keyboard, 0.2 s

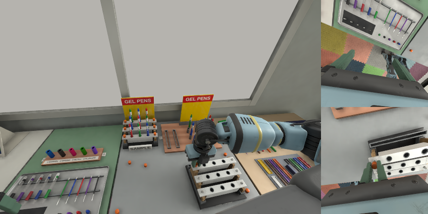R 161 533 296, 0 100 0, 98 0 18, 15. L -447 412 89, -1 100 0, 96 1 27, 110. Base. Head -16 36. Camera 648, 0 59 81, 100 0 0

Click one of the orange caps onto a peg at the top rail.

R> f12 x15
